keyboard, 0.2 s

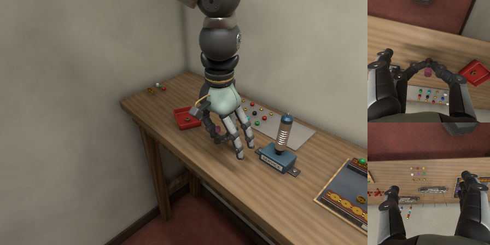R 422 187 -83, 0 100 0, -67 0 74, 126, tips 0 -75 145, 23 74 147, 0 74 147, -23 74 147. L 57 376 427, 0 100 0, -72 0 69, 6, tips 0 13 144, 23 -78 145, 0 -11 146, -23 -78 145. Base. Camera 442, -5 61 79, 100 7 0

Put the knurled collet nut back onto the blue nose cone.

L> r41 x6
